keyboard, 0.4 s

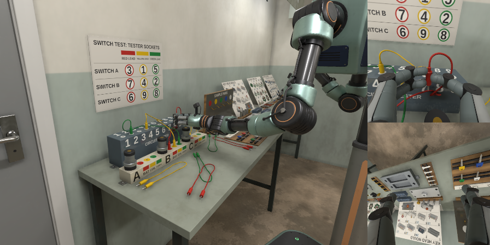R 651 196 1330, -11 89 43, -78 19 -60, 126, tips 0 -75 146, 12 74 147, -12 74 147. L -34 254 996, -81 0 59, 59 -2 81, 5, tips 0 12 130, 12 -10 133, -12 -11 129. Base. Camera 420, 0 28 96, 100 -1 0

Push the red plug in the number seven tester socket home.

L> a29 r1 w15 x5
